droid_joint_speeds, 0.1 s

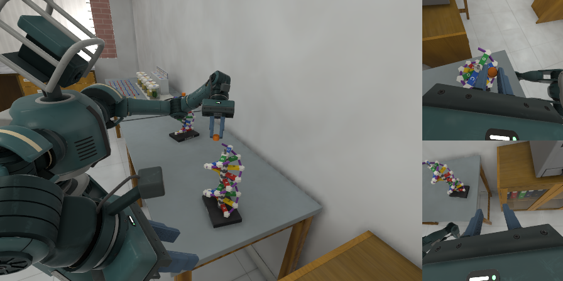R joints 84 81 -51 92 -69 81 -25, 480 -411 1132, 55 46 -70, 64 -77 0, 44. L joints 79 27 -45 82 -78 90 -35, 517 51 1097, 0 -72 -69, -100 0 1, 21. Torso joints 337. Base. Camera 529 -630 1429, -4 89 -46, 100 6 4

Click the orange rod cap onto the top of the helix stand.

[-0.01, 0.00, 0.00, -0.01, 0.00, 0.00, -0.01, 0.60, 0.06, -0.13, -0.05, -0.22, -0.05, -0.01, -0.09, 0.90, 0.000, 0.000, 0.000, 0.00]
